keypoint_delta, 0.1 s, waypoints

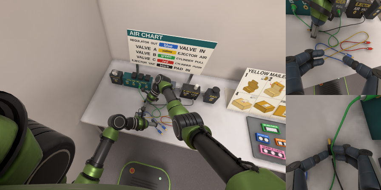R 28 851 483, -26 95 19, 47 -5 88, 11, tips 0 -19 130, 12 7 131, -12 11 131. L 35 747 313, 42 74 53, 86 -15 -48, 41, tips 0 30 129, 12 -28 131, -12 -28 130. Base. Camera 859, 0 84 54, 100 0 0

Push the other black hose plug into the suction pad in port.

R499490498506500509499500496t500500500i500494500m500492500 L500501499504498498497500502t500500500i500499500m500500500 B500500500
